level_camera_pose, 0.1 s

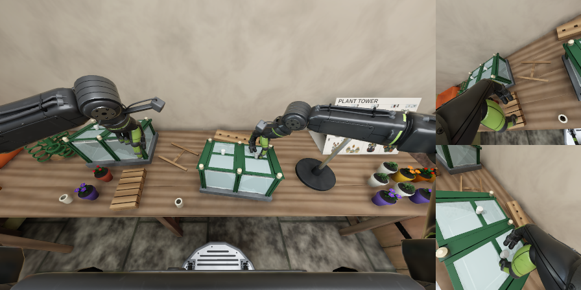R 159 465 364, -5 96 -28, -38 24 89, 30, tips 15 24 124, 24 69 125, 6 70 125, -10 40 66, -21 39 59. L -252 367 298, -2 96 -27, 34 -25 -91, 30, tips 15 -24 124, 24 -69 125, 6 -70 125, -10 -40 66, -21 -39 59. Base. Head 0 49. Camera 650, 0 75 66, 100 0 0
R540616341495596472462524589030t500500500i500500500m500500500r500500500l500500500 L437592324498596473534475409030t500500500i500500500m500500500r500500500l500500500 B500500500 E500500

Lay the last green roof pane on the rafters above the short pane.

R541611340495596472462524589050t500490500i500511500m500510500 L437592324498596473534475409049t500510500i500490500m500490500
